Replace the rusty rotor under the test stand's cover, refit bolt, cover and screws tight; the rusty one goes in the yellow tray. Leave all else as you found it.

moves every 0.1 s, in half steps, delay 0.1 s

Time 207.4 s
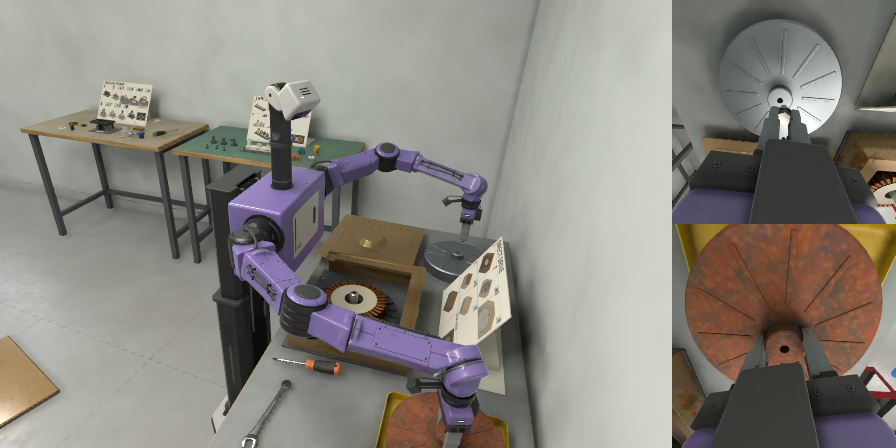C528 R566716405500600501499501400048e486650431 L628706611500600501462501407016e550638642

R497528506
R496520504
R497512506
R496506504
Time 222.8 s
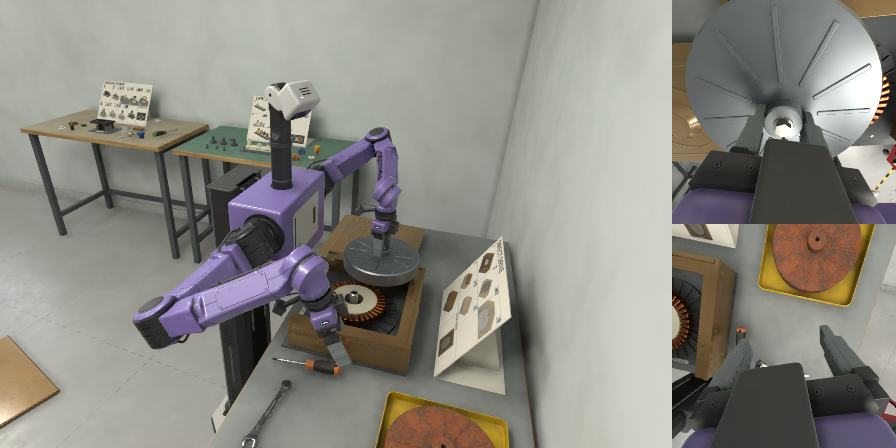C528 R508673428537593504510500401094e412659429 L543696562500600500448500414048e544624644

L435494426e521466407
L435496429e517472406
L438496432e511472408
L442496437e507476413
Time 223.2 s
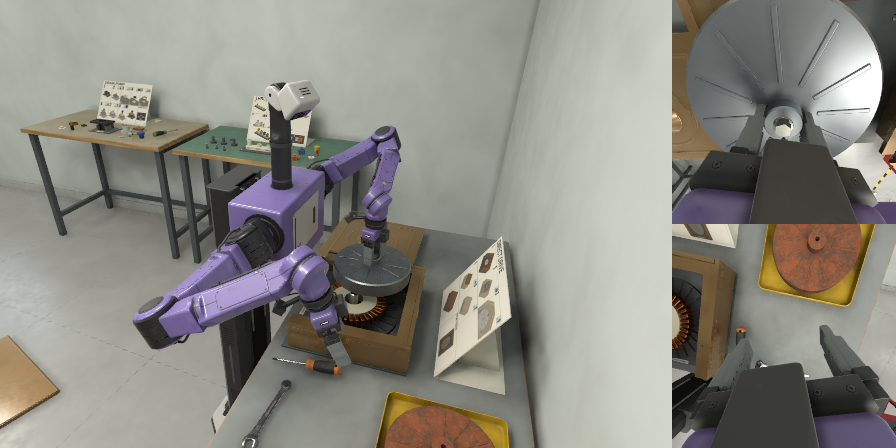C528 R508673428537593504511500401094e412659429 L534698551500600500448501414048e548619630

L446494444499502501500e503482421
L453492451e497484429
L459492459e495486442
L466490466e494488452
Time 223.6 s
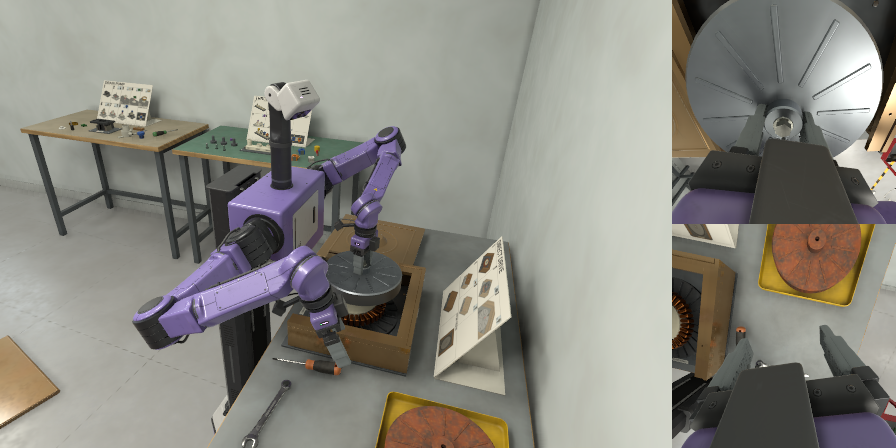C528 R508673428537593504511500401094e412659429 L526699541500600500448500415048e550616616

L474488475e494492464
L482488484e495494477
L489486491e496498487
Le498496491
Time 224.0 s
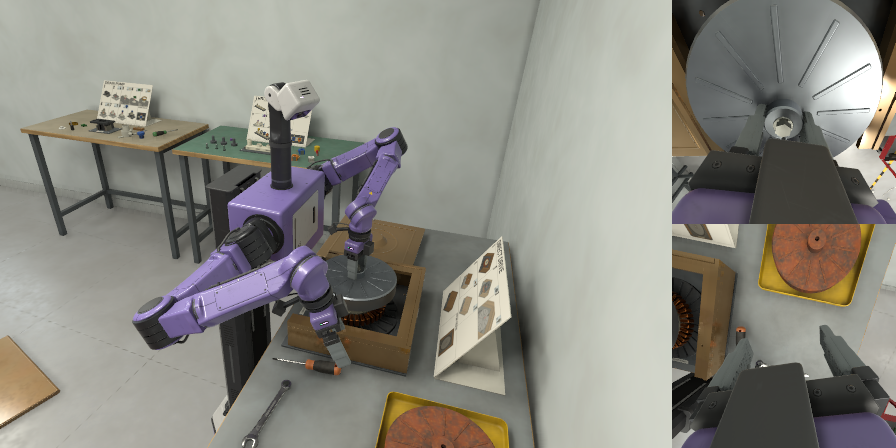C528 R508673428537593504511500401094e412659429 L522700536500600500448500415048e550615610

hold
hold
L497486500
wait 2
L499490501
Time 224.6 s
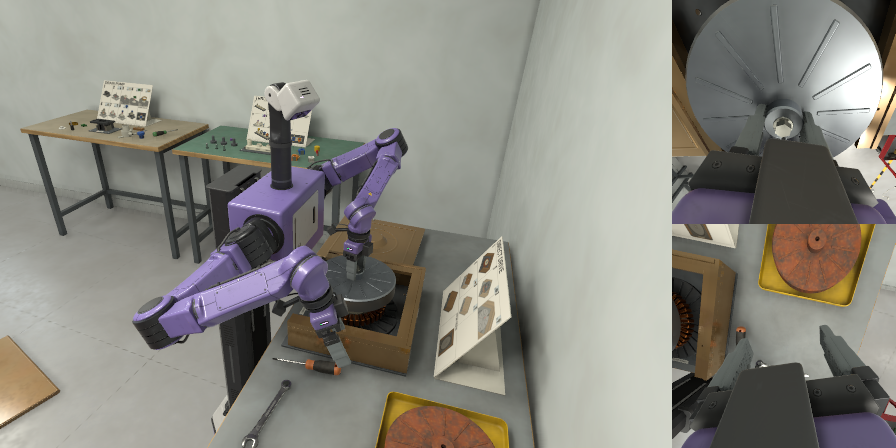C528 R508673428537593504511500401094e412659429 L521700536500600500447500415048e550615609

L499494501
L497502503
L496508501
L497514503
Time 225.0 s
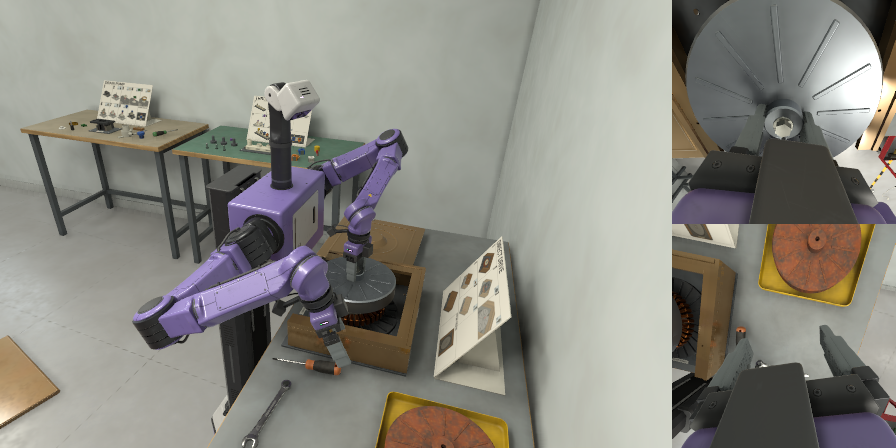C528 R508673428537593504511500401094e412659429 L521702536500600500448500415048e550616609

L497520503
L497522503
L497524503
L497524503
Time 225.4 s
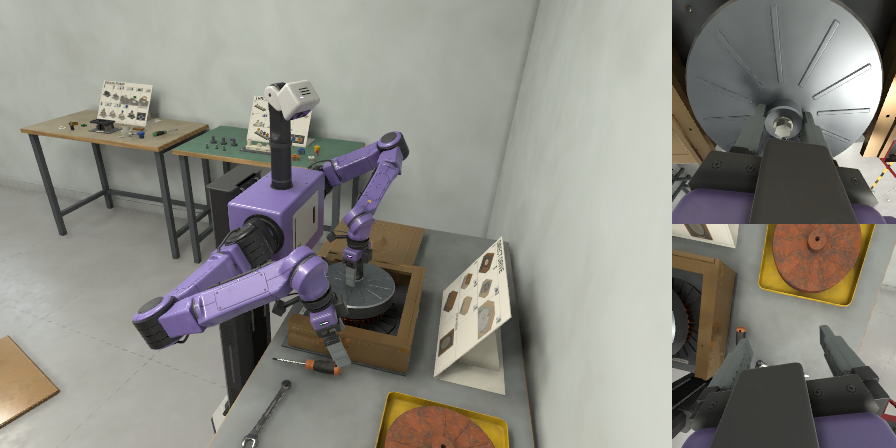C528 R508673428537593504511500401094e412659429 L521707536500600500448500415048e551617607

L496522501
L497520503
L497518500
L499516501e506520489
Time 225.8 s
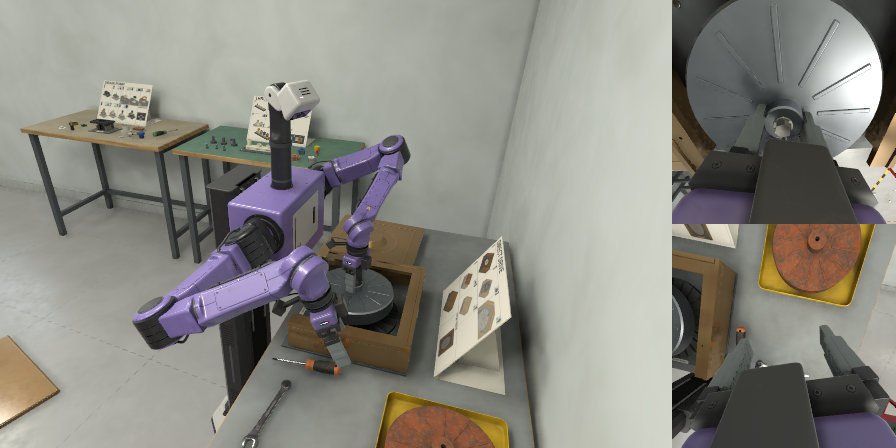C528 R508673428537593504511500401094e412659429 L521713536500600500447500415048e552620604

L499514501e505520490
L499512501e503516489
L497510503e499510490
L499508501e499506490
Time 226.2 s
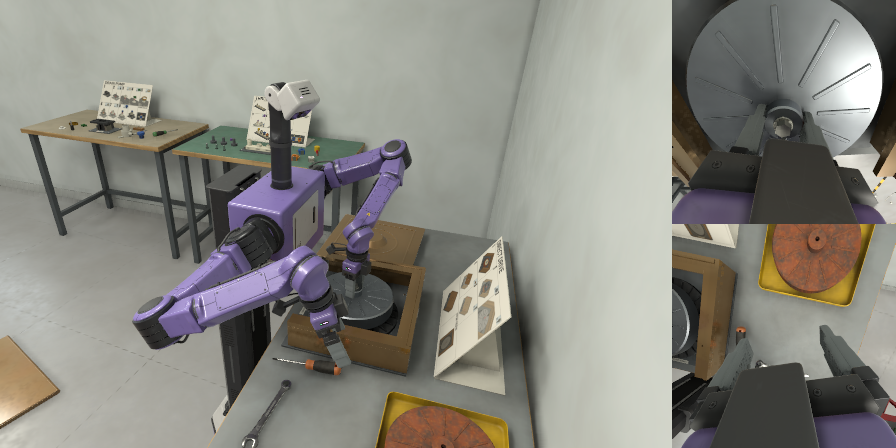C528 R508673428537593504511500401094e412659429 L521718536500600500447500415048e554623603

L497504503e498506491
L499498501e497504494
L499492501e496500496
Le496500498
hold
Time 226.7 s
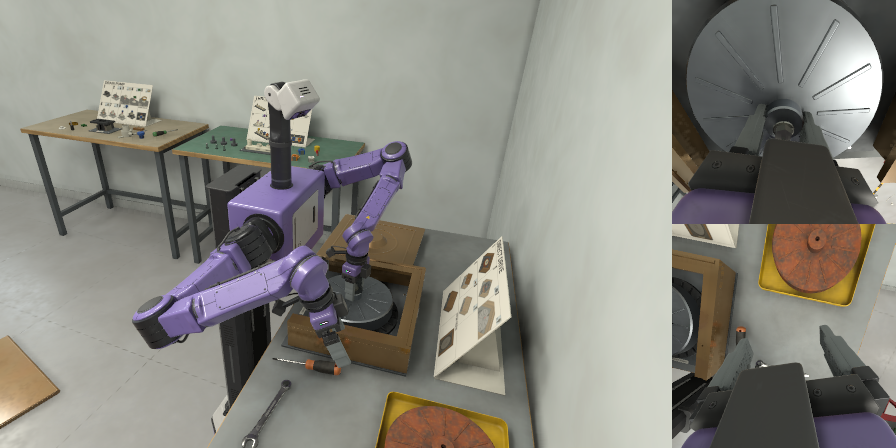C528 R508673428537593504511500401094e412659429 L521720536500600500448500415048e554624601

hold
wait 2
L499506501500500500516
hold
hold
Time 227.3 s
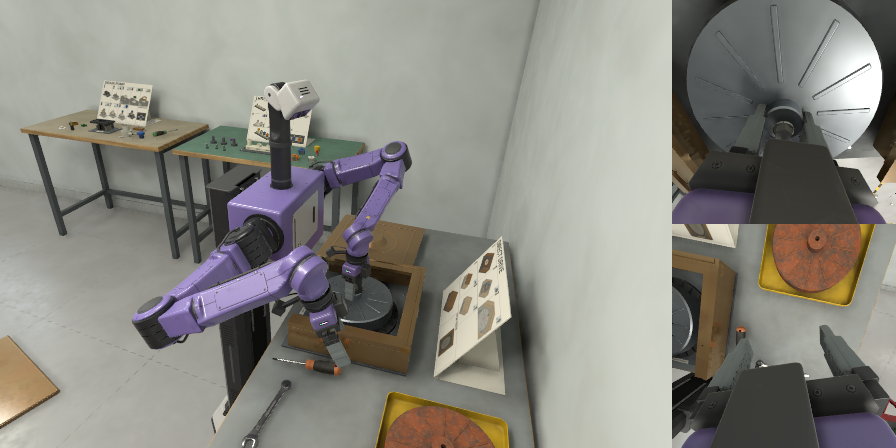C528 R508673428537593504511500401094e412659429 L521720536500600500448500415048e554624601

hold
L500496500
L499486501
L499468501
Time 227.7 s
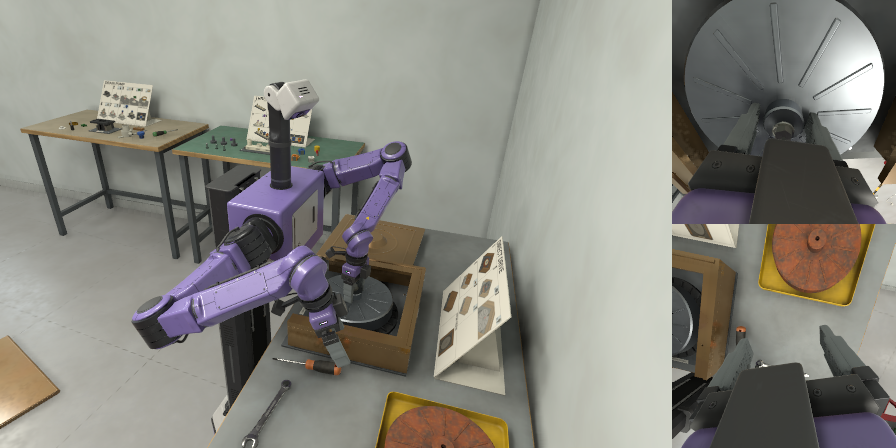C528 R507673428537593504511500401094e412659429 L521721536500600500448500415064e554625601

L499450501
L500444500
L500448500
L500454500500496500468e491480519
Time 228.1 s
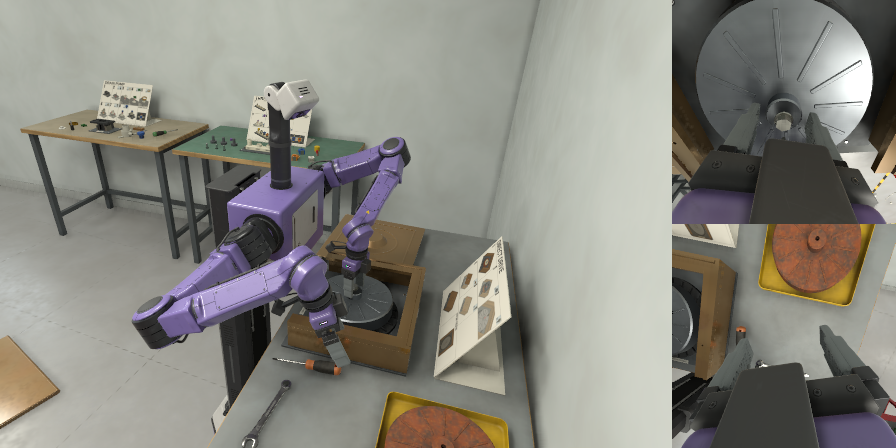C528 R507673428537593504511500401094e412659429 L521715536500600500448500415064e553621603

L499456501500492500500
L499452501500480500500
L499444501500462500500
L500446500500438500500e471450513
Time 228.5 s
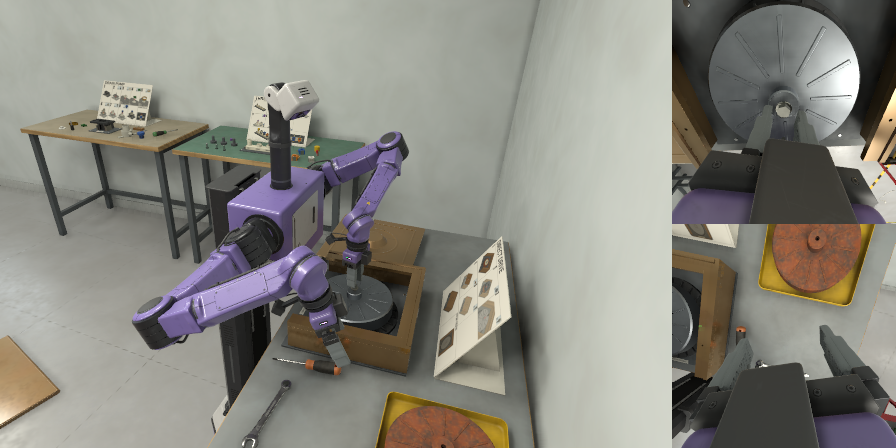C528 R507673428537593504511500401094e412659429 L521706536500600500453500412032e550615607

L500454500500414500500e466446510
L500474500499402501500e465448500
L500496500499398501500e465454489
L500512500500410500500
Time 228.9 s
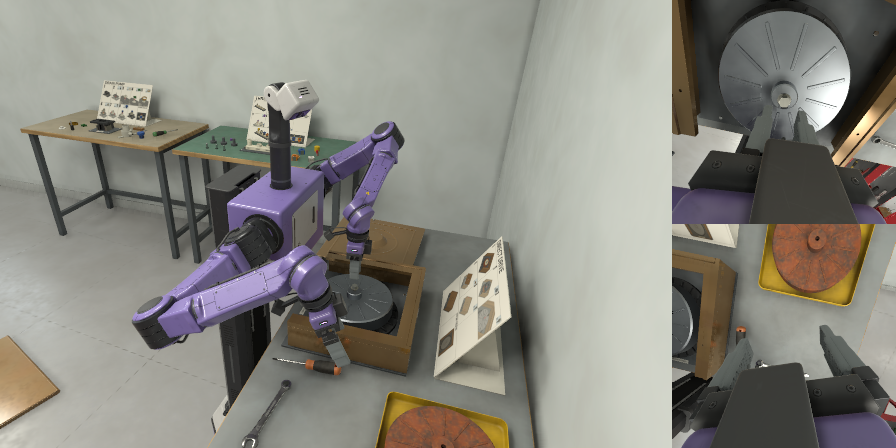C528 R507672428537593504511500401094e412659429 L521700536500600500496500400032e544607607

L500518500500430500500
L500516500500454500500
hold
hold
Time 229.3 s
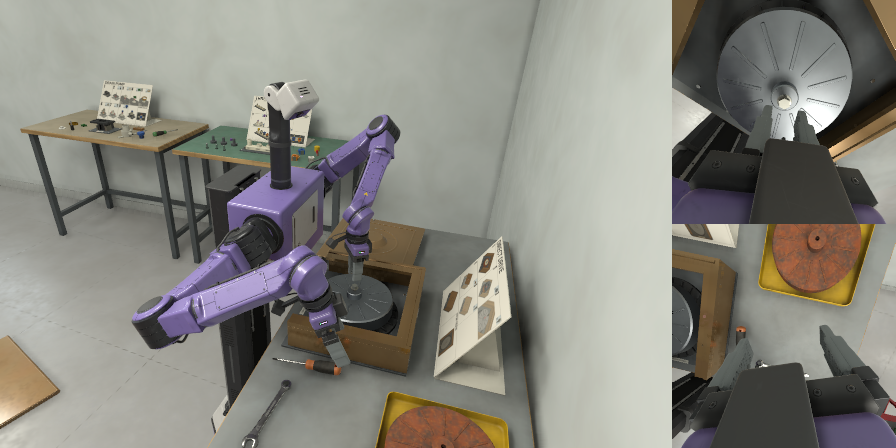C528 R507673428537593504511500401094e412659429 L521702536501600500531500405032e541603605

L501502501500496500500
hold
hold
hold
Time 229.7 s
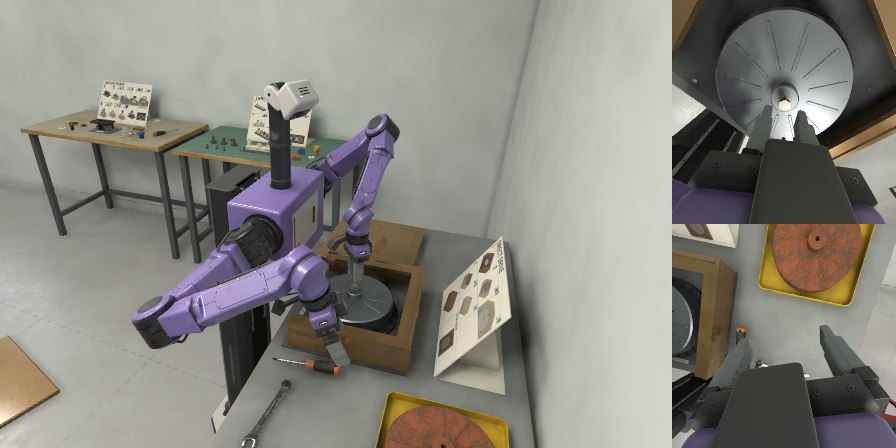C528 R507672428537593504511500401094e412659429 L521703536501600500535500406032e541603604

L500506500500496500500
L500512500499492501500
L500524500500488503500e506510489
L500534500500486503500e508512482
L501540499500486500500e505512476
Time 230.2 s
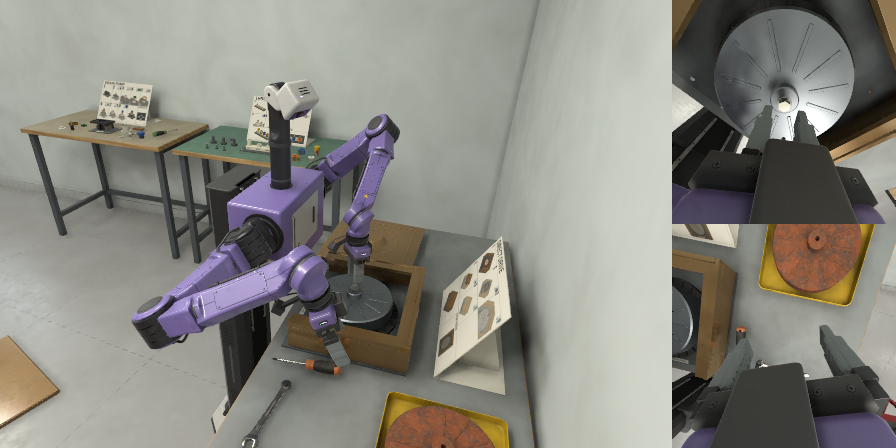C528 R507672428537593504511500401094e412659429 L521704536500600500539500408032e541603603

L501540499500488500500e496502471
L500532500e490494474
L500522500e487490477
hold
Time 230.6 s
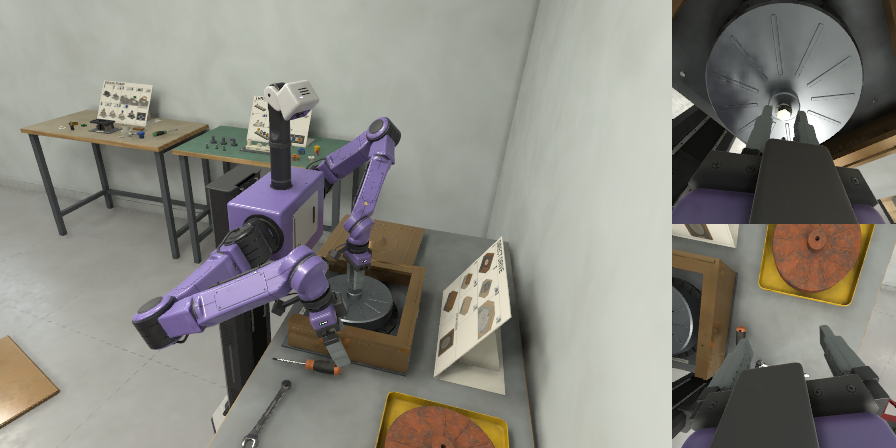C528 R507672428537593504511500401094e412659429 L521711536499600500545500411032e541604598

hold
hold
hold
L500500500500500500468
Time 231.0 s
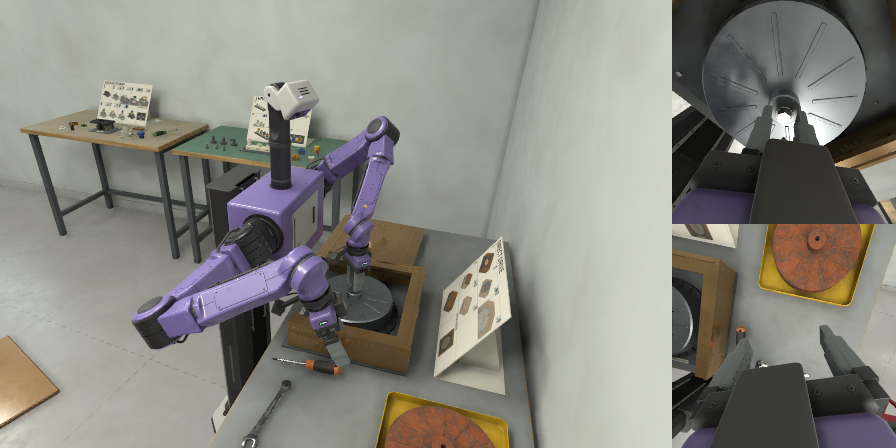C528 R507672428537593504511500401094e412659429 L521712536500600500545500411032e540603597

hold
hold
hold
L500500500500504500500
L500500500500528500500
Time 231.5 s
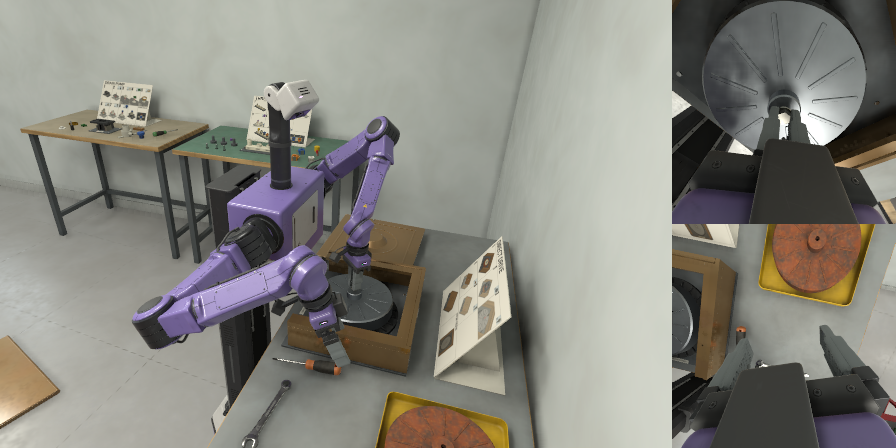C528 R507672428537593504511500401094e412659429 L521712536500600500545500411016e540603597

L500500500500558500500
L500500500500596500500e537540520
L500500500500624500500
L500500500499642499500e550564528
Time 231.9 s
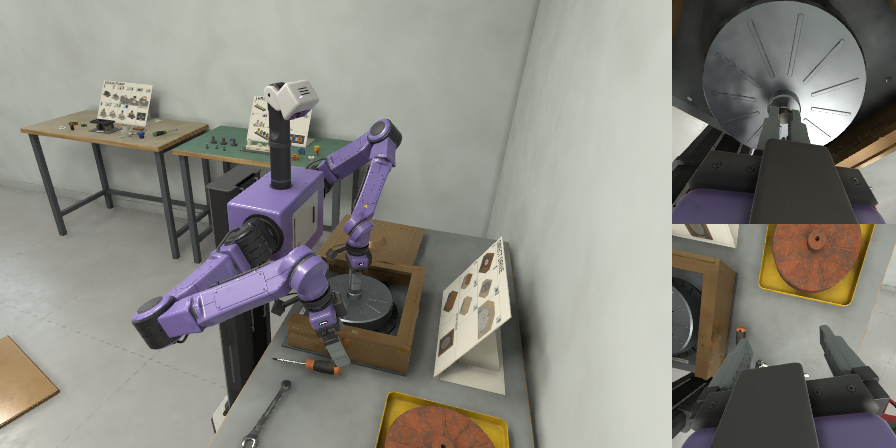C528 R507672428537593504511500401094e412659429 L521712536500600500513500401016e543605599

L500500500499650499500
L500500500499654499500e543568526
L500500500499654499500
L500500500500654500500e536566524
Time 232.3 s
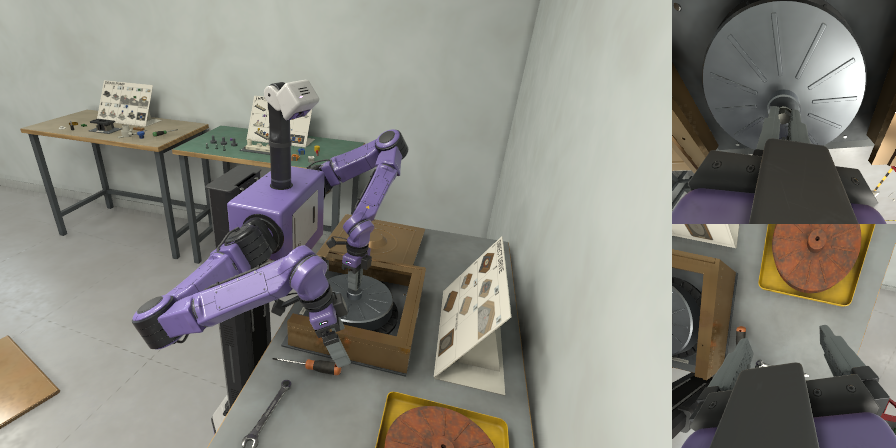C528 R507672428537593504511500401094e412659429 L521712536500600500437500422016e550615603

L500500500500656500500
L500500500500656500500e528566518
L500500500499656499500
L500500500499654499500e521566514
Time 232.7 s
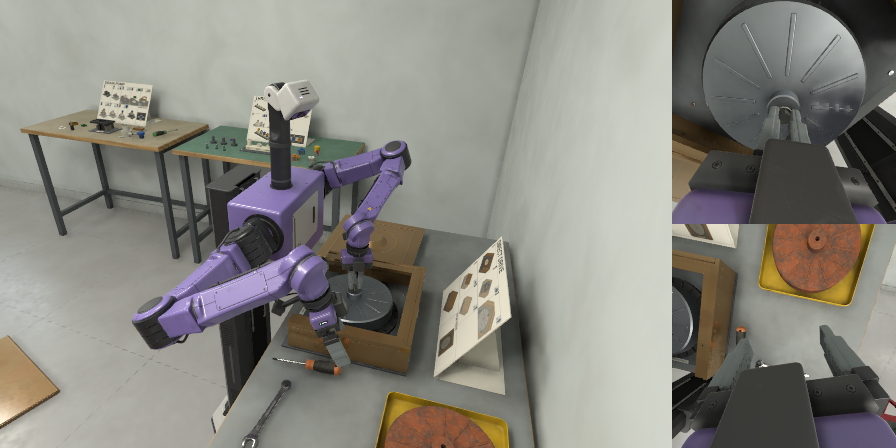C528 R507672428537593504511500401094e412659429 L521712536500600500400500495016e555625606

L500500500499654499500
L500500500500654500500e516562512
L500500500500656500500
L500500500500656500500e512562510
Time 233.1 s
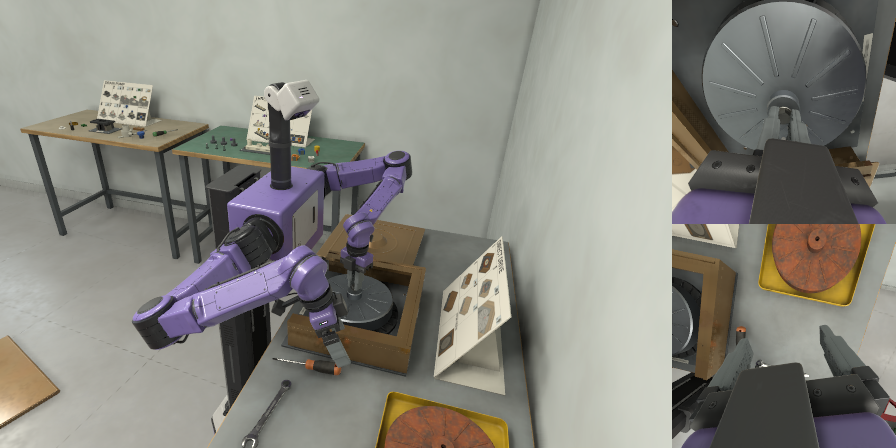C528 R507672428537593504511500401094e412659429 L521712536500600500430499571016e558634608

L500500500497656500500
L500500500497654500500e505556509
L500500500499654499500e505556509
L500500500499656499500
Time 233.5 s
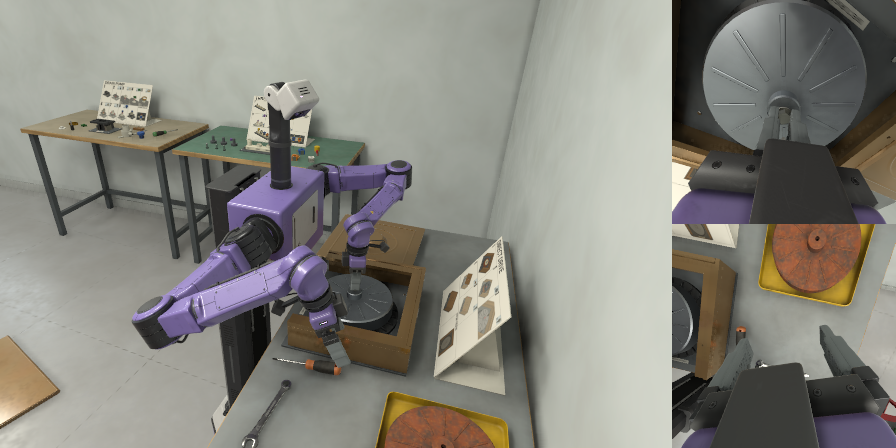C528 R507673428537593504511500401094e412659429 L521712536500600500507500600016e559643610

L500500500500656500500e503556506
L500500500500656500500
L500500500500654500500e500556506
L500500500499654501500
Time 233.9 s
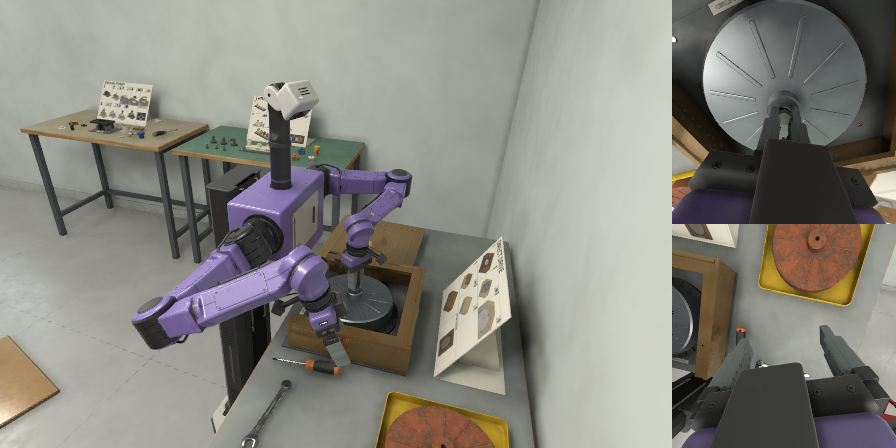C528 R507673428537593504511500401094e412659429 L521712536500600500579500561016e560652610

L501500501499656501500e494560505
L501500501500656500500
L501500501499656499500e491562505
L501500501500654500500
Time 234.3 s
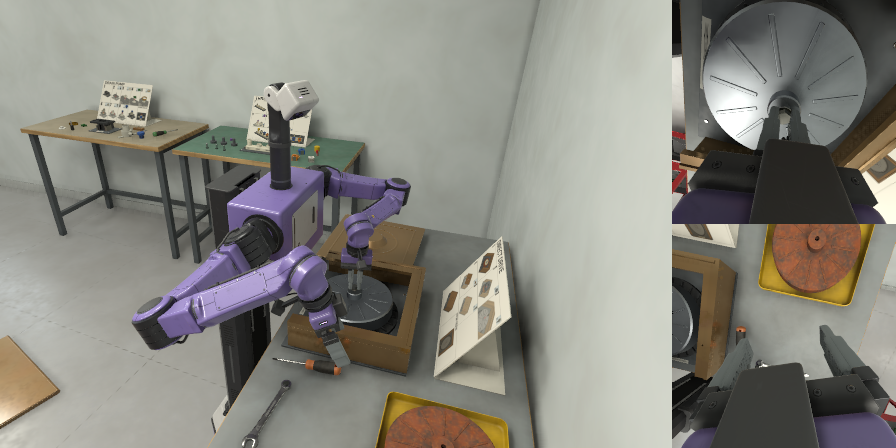C528 R507672428537593504511500401094e412659429 L521712536500600500596500471016e559662611

L501500501500652500500
L501500501500634500500e489550500
L501500501500612500500e480572499
L501502501500576500500e476574495
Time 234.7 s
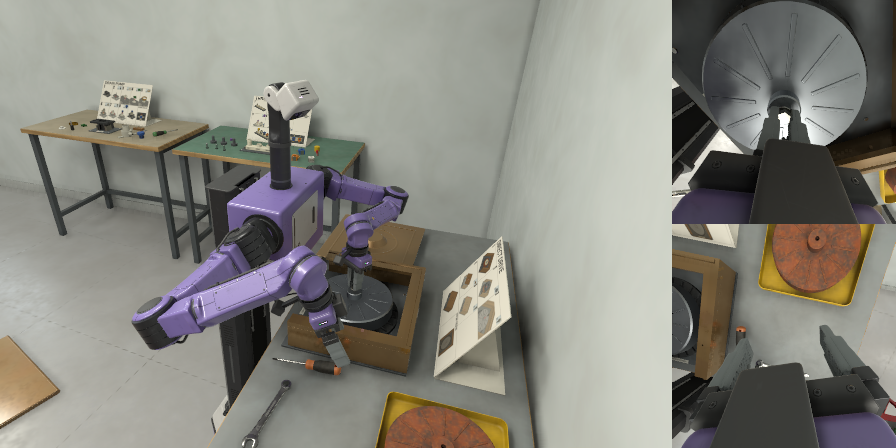C528 R507672428537593504511500401094e412659429 L521712536500600500556500417016e557668611

L501500501499544501516
hold
hold
hold
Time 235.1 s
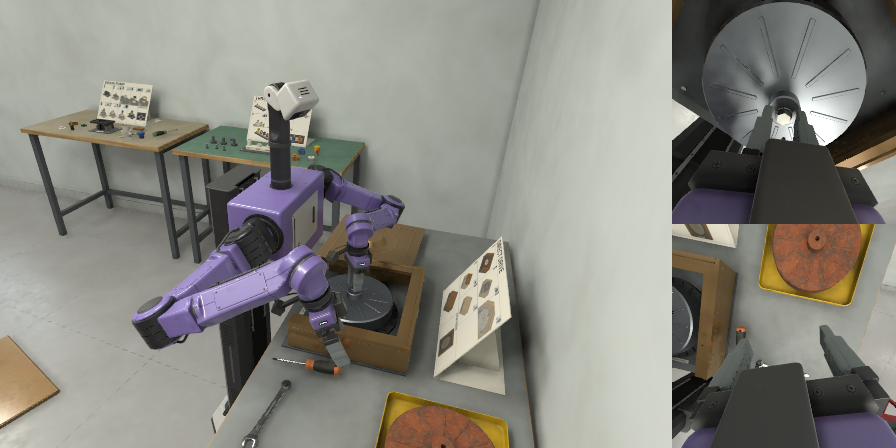C528 R507672428537593504511500401094e412659429 L521712536499600500532500405032e555678610

L499500499500498500500
L499500499500476500500
L500500500500448500500
L501500501500412500500e511468503
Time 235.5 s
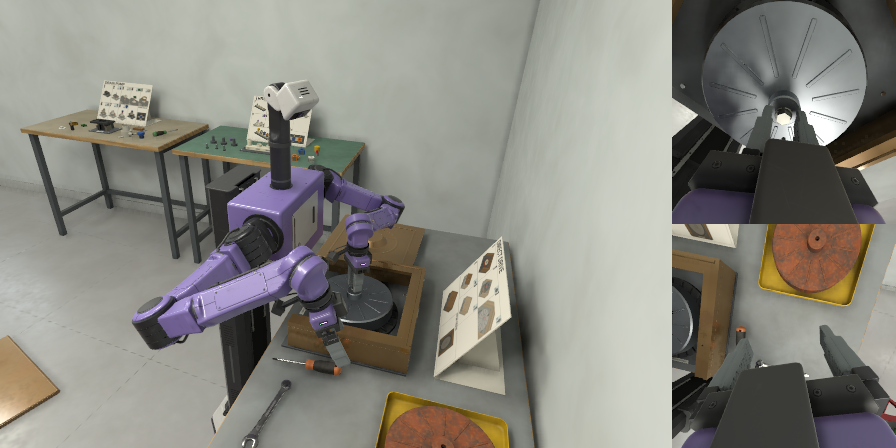C528 R507672428537593504511500401094e412659429 L521712536499600500538500407032e554678610

L501500501500384500500
L500500500500364500500e514454503
L499500501500354500500
L500500500500350500500e513448502
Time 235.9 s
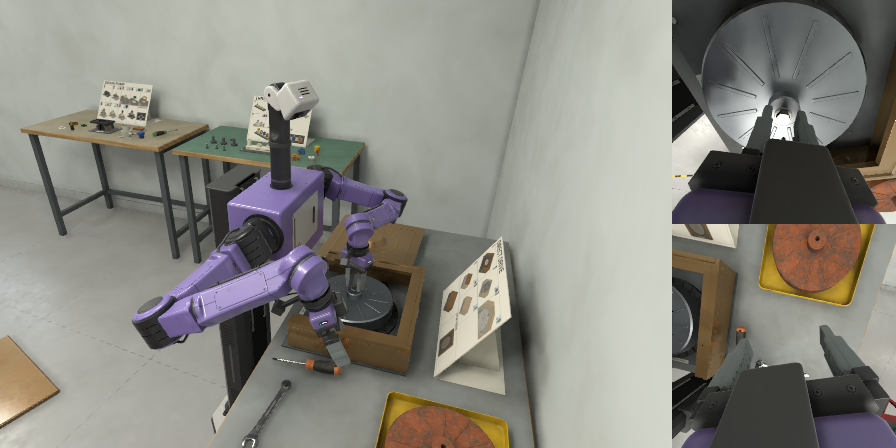C528 R507672428537593504511500401094e412659429 L521713536500600500584500446032e557672611

L500498500500348500500
L500498500501348501500e510448499
L500498500499348501500
L500500500499348501500e506450500
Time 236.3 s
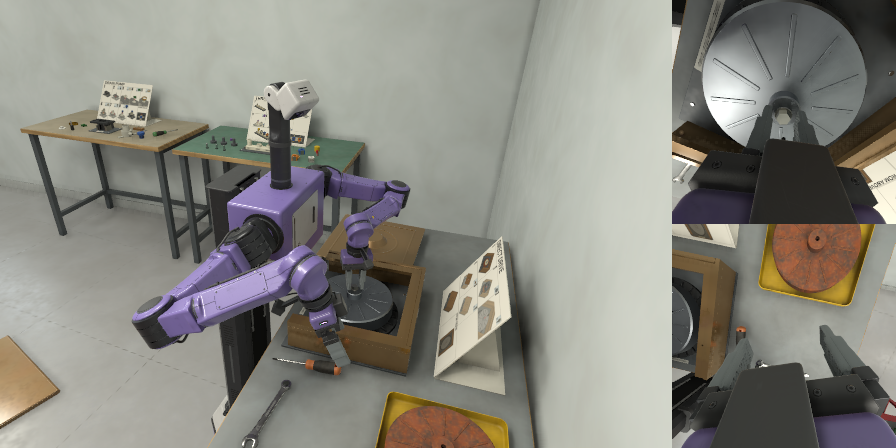C528 R507672428537593504511500401094e412659429 L521713536500600500597500525032e559663611

L500500500500348500500e506452500
L500500500501348501500
L500498500501348501500e502450496
L500500500500348500500
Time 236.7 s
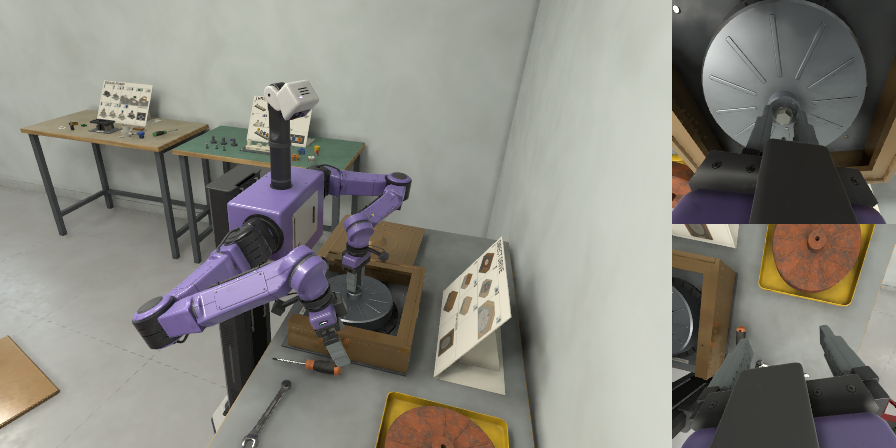C528 R507672428537593504511500401094e412659429 L521713536500600500547500588032e559655611

L500500500500348500500e500450497
L500500500500348500500
L500498500499348501500e495448494
L500498500501348501500e496452496
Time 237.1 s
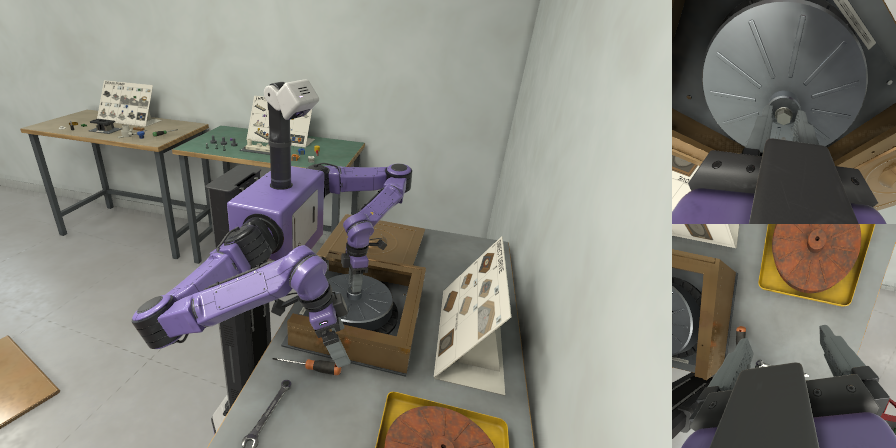C528 R507672428537593504511500401094e412659429 L521713536500600500457500590032e559644610

L499498501500348503500
L500500500501348501500e492448491
L500500500500348500500
L500500500500348500500e488446490
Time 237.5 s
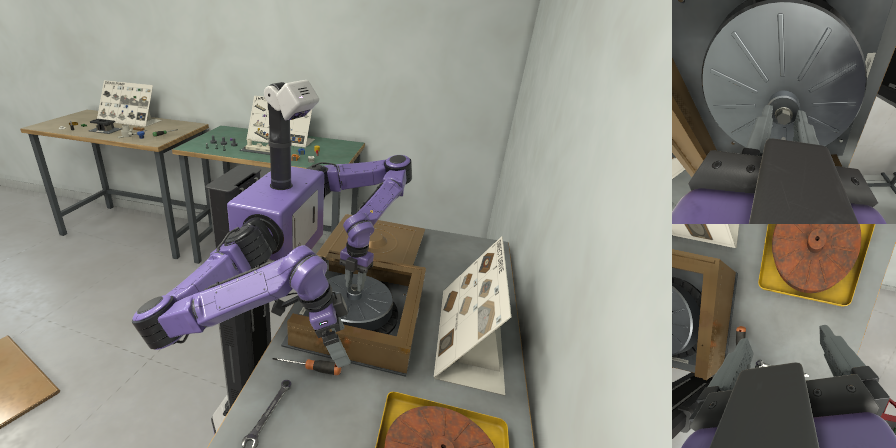C528 R507672428537593504511500401094e412659429 L521713536500600500408500539032e558638609

L500500500500348500500
L499500501500350503500e483446491
L500498500500350503500e481444488
L500498500500348503500e478446488
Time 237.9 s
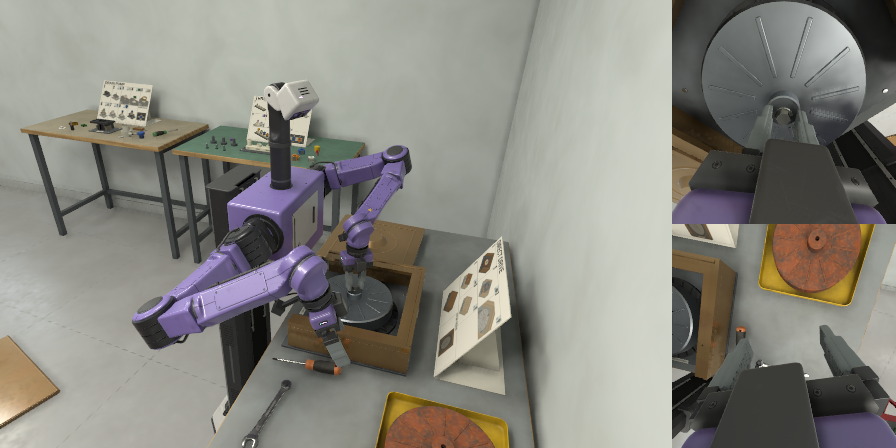C528 R507672428537593504511500401094e412659429 L521713536500600500409500459032e556629607

L500498500500348500500e475442485
L500500500500348500500
L500500500500350500500e470440482
L500500500500364500500
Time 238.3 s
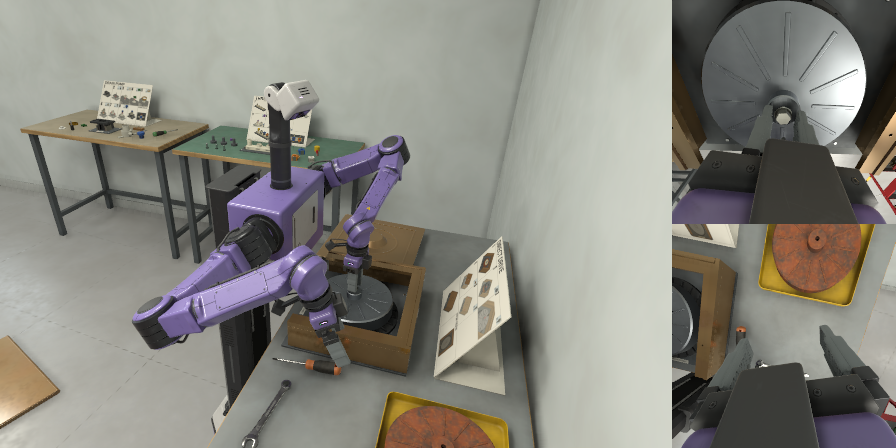C528 R507672428537593504511500401094e412659429 L521713536500600500468500405032e552620604

L501500501501382501500e472456485
L501498501500418500500
hold
L500498500500480500500
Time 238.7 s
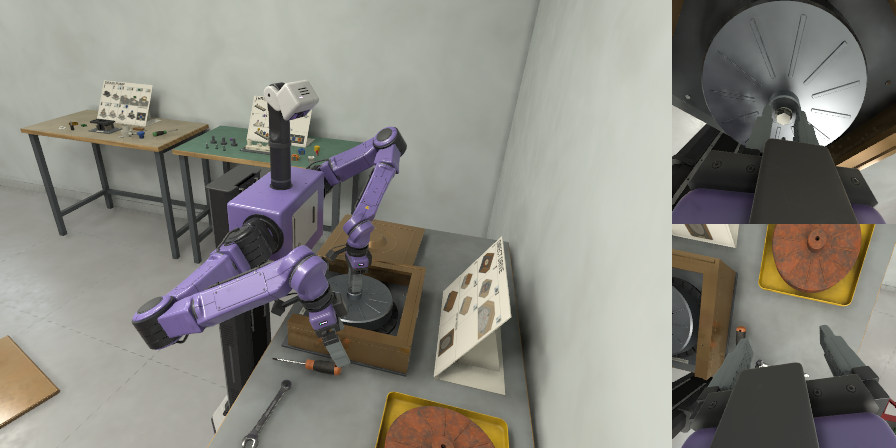C528 R507672428537593504511500401094e412659429 L521713536500600500528500404032e548612601

hold
L500500500
hold
L500500500500500500468
hold
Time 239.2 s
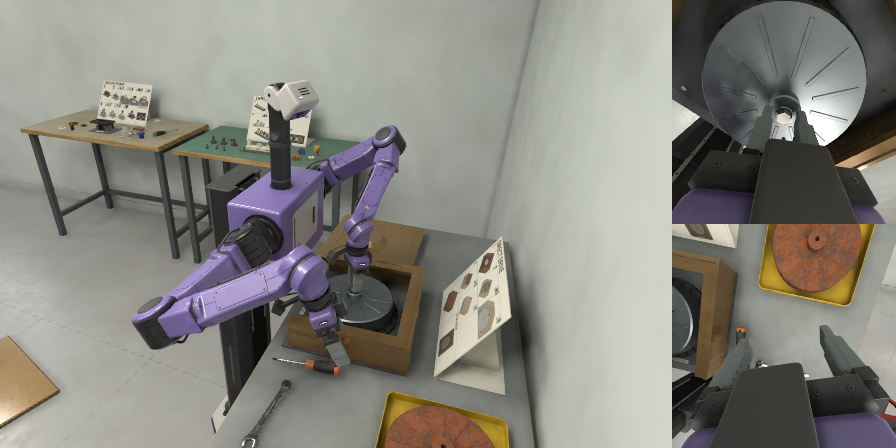C528 R507672428537593504511500401094e412659429 L521712536500600500533500405032e547611601

hold
hold
L500500500500502500500
L500500500500522500500
L500500500500550500500e518524511
